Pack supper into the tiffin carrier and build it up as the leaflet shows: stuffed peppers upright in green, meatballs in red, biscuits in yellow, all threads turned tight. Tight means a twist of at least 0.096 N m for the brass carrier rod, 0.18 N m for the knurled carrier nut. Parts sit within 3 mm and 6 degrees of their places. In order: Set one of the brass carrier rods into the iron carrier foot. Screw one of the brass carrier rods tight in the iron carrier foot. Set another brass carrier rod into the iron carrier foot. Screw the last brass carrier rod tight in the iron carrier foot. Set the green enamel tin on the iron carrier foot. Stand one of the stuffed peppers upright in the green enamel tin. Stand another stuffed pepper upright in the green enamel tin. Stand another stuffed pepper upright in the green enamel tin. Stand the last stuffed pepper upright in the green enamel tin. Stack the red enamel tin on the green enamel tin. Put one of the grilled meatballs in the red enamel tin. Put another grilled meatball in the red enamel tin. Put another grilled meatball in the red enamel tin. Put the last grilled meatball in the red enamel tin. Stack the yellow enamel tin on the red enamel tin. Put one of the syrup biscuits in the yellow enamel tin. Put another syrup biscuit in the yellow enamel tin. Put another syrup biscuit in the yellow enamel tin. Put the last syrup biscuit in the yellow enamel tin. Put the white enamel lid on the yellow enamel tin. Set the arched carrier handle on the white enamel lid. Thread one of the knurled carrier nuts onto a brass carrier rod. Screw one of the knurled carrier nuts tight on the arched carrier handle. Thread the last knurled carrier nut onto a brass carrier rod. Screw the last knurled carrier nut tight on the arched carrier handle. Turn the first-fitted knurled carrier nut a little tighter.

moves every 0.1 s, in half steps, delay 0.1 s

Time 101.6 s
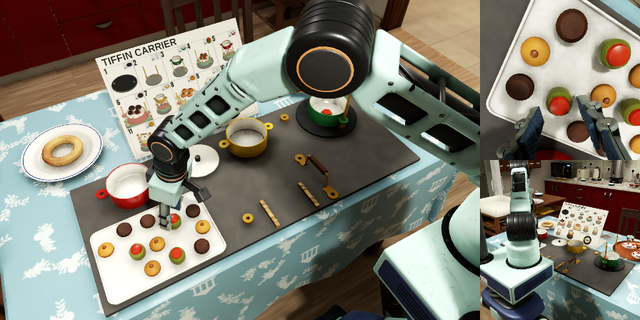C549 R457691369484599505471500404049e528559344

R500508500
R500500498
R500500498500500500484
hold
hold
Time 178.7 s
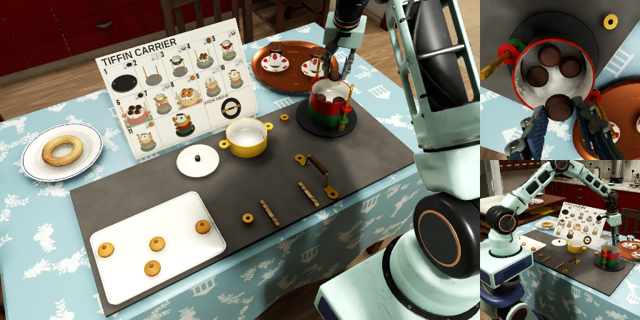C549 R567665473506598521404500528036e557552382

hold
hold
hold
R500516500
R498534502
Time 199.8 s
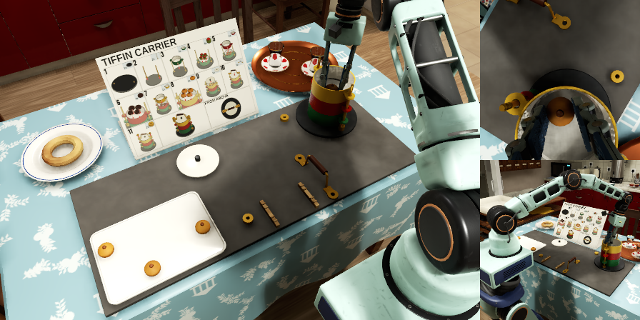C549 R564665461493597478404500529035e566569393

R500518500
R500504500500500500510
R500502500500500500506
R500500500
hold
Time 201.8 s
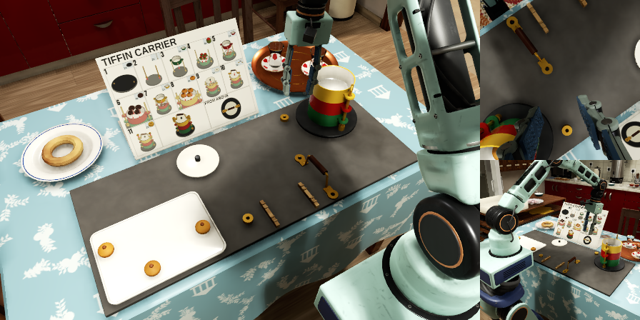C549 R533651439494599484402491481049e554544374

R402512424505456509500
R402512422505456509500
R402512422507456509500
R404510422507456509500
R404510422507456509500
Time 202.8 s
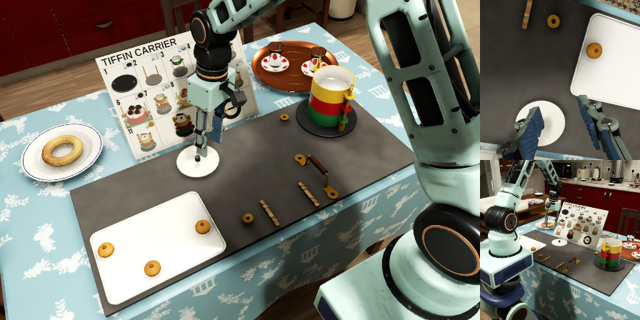C549 R478658397489599491453487413049e539535356

R402510422507456509500
R400510422507456509500
R400512422507456509500
R402510424507456509500
R402510424507456509500
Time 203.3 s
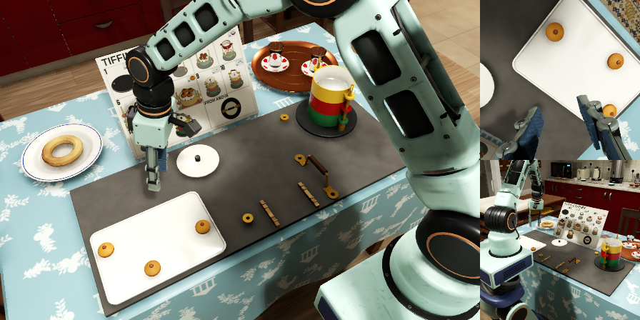C549 R450661376486599491494491401049e527540352

R400512422507456509500
R404518422507458509500
R415532430507462509500
R427552441507466509500
R448574462505476507500
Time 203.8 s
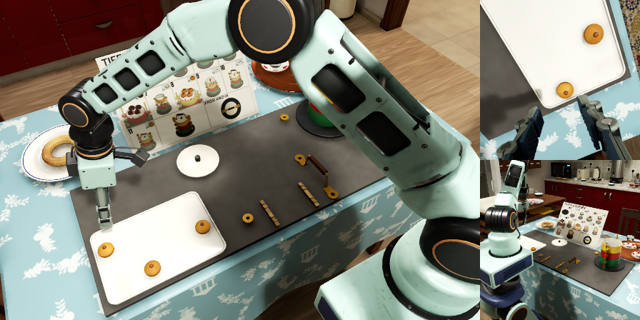C549 R426666357482598491531497405049e512551348

R467586478501486504500
R486576489
R496556499
R502530502
R502510502502500502500
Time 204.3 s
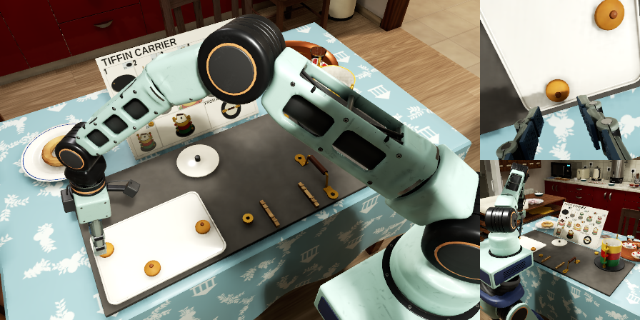C549 R418686351481598490543500410049e502565348

R502500500
hold
R500502500
R502518500
R502536500498500500500
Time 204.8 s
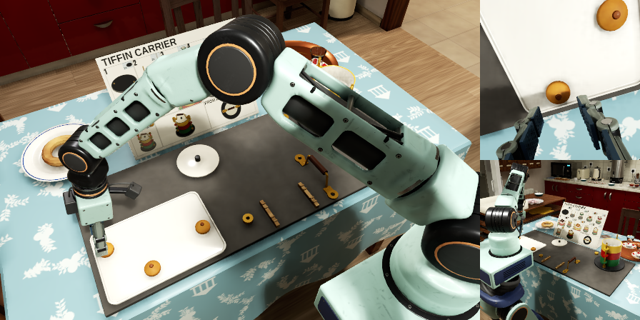C549 R418687351480598491543501410049e502565348

R502544500
R500540502
R502524500
hold
hold
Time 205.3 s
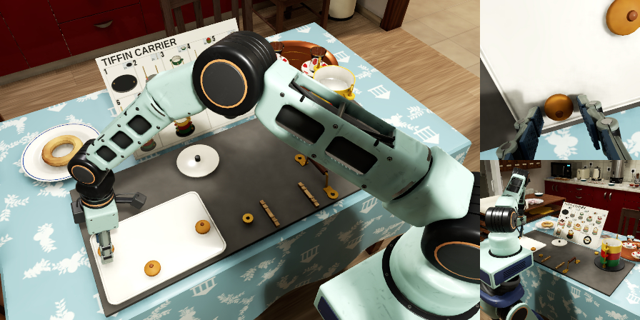C549 R418696351480598490543500410049e500572349

hold
R500500500500500500483
hold
hold
hold
hold
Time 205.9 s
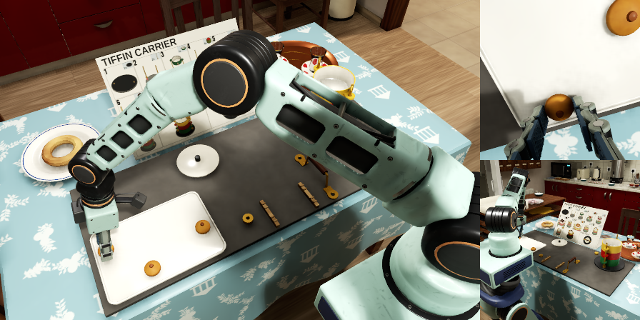C549 R418696351480598490543500410035e500571349

hold
R500478500
R500452502
R507424505500502500500
R518408513500504500500
R535406531500506500500
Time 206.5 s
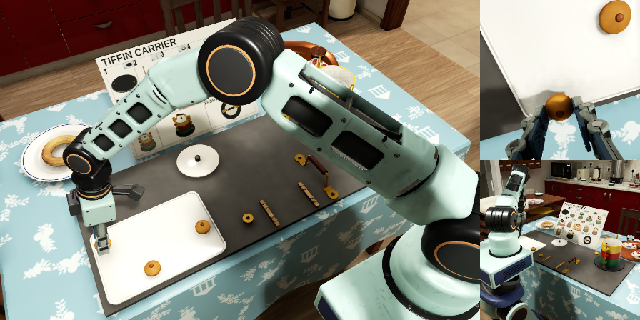C549 R419686352480598491542500409035e503565349

R555422546498508500500
R572446563498510500500
R588466576500512498500
R595478582500514498500
R597482584498516498500
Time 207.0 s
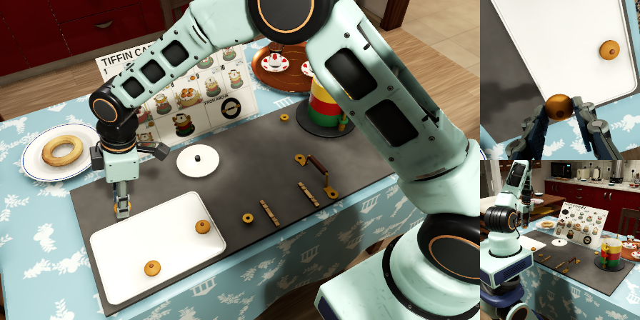C549 R433668363478597492536500407035e520547353

R597482586498516500500
R597482584500514498500
R599482584500514498500
R595484582500514498500
R595484584500514498500e553482513
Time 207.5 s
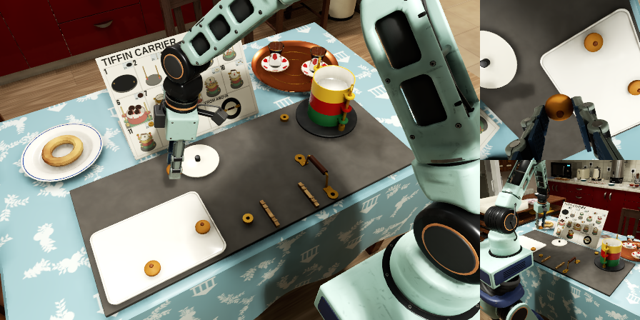C549 R463662388477597495520500402035e539537360

R597484584500514498500e553486511
R595484582500514500500e553490513
R597484582500514500500
R595482582500514498500
R593482583500514498500
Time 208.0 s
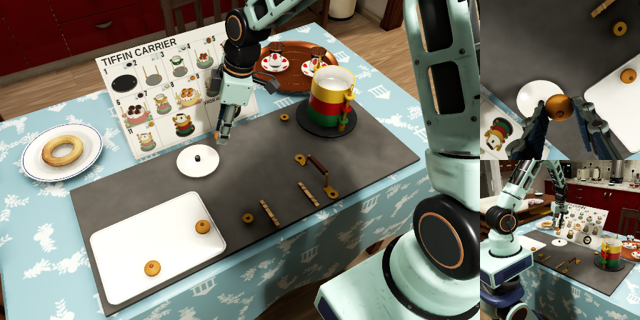C549 R488658408477597498508500400035e555533363

R595482584500514498500
R595484582500516500500
R595484582500516500500
R597482584500514500500
R597482584500514498500
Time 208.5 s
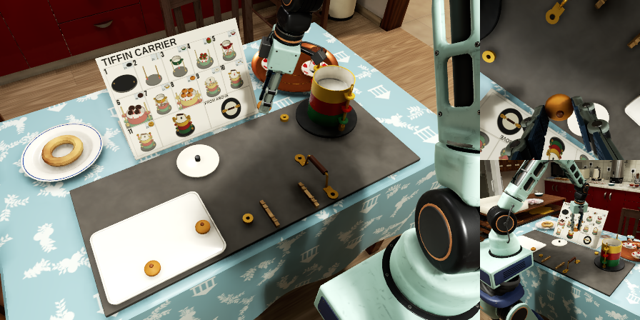C549 R515653431477597501494500400035e567534367

R597484582500514498500
R595484584500514500500
R595484582500516500500
R594486579502516498500
R583492573502512500500
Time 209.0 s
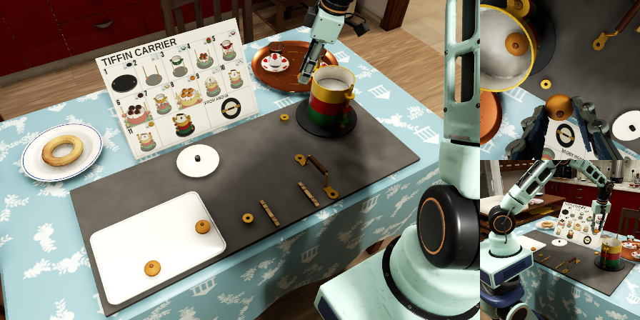C549 R545648455478597504479499402035e577541375

R563512556500510500500
R542536536
R521548518502504498500
R507546507
R500528502
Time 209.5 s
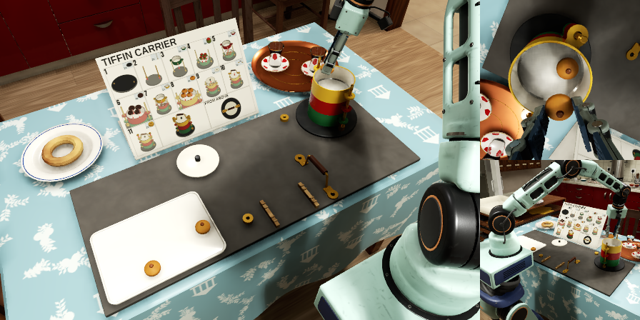C549 R560653468478597506471499404035e583551383

R498510500
hold
hold
R500516502
R497534504
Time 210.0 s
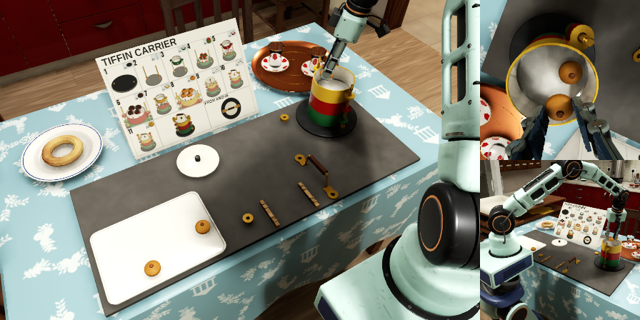C549 R560657468479597507471500404035e583552384

R495544503
R495544503
R496538501
R496532501
R498518500
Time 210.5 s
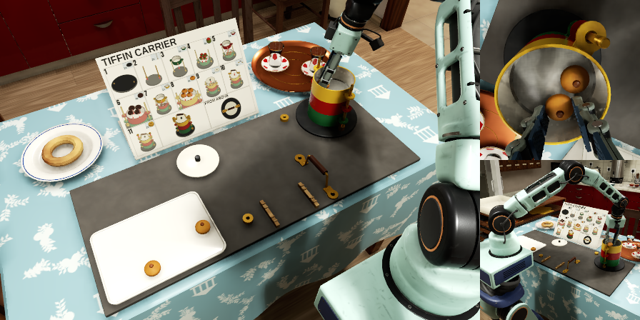C549 R559667469479598506471500404035e583557387

R500504500500500500506
hold
hold
hold
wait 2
R502480498
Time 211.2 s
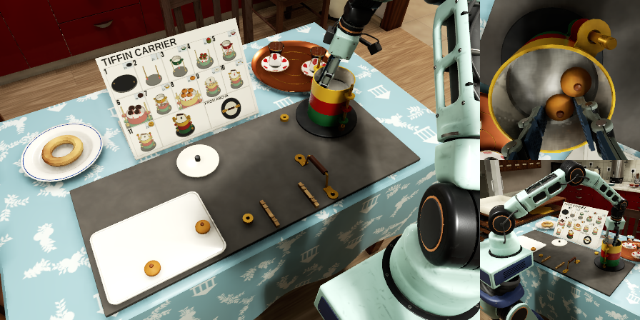C549 R559670469479597506471500404041e583559388

R502456498
R502434498
R501424496
R491428482
R478444466498502498508
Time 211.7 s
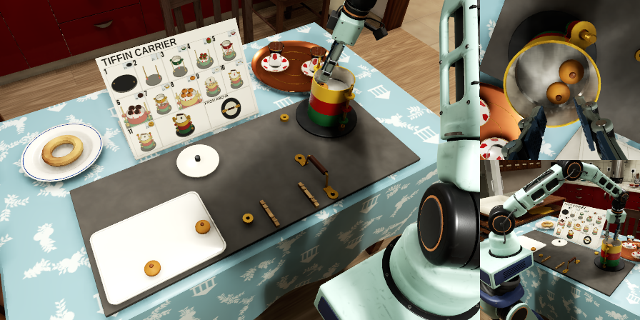C549 R560657469479597507471500404041e583552384

R455468445497504495500
R438490426495504493500
R428506412495504491500
R421510405495506491500
R418512400495506491500
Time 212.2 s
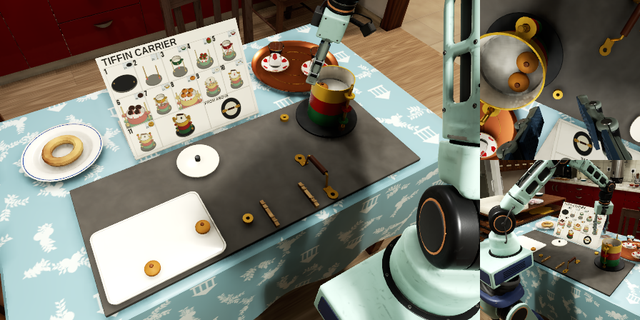C549 R546650452484599505468500405049e575539373

R418512402495506491500
R419512405493506491500
R420512403493506491500
R419512405495506493500
R416512402495506493500
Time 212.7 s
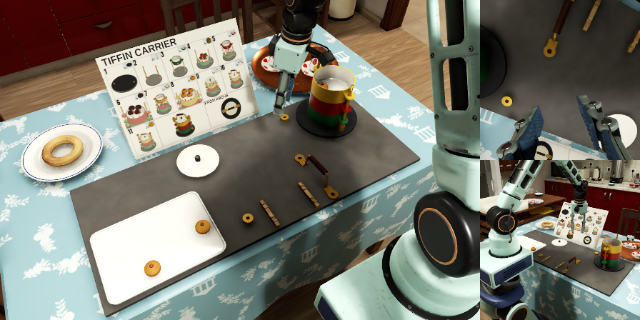C549 R525652429492600502463499407049e560531361

R420512403495504491500
R420512403493504491500
R418512402493506491500
R418514402495506491500
R420512403495506493500
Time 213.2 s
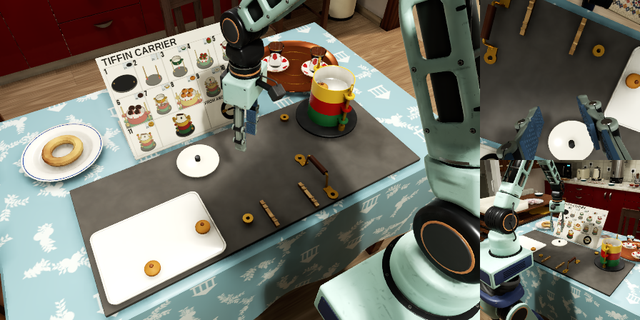C549 R500656399501600498457499410049e546529352

R418512400495506493500
R418512402495506493500
R419512407495506493500
R421512405495506491500
R420512403495506491500
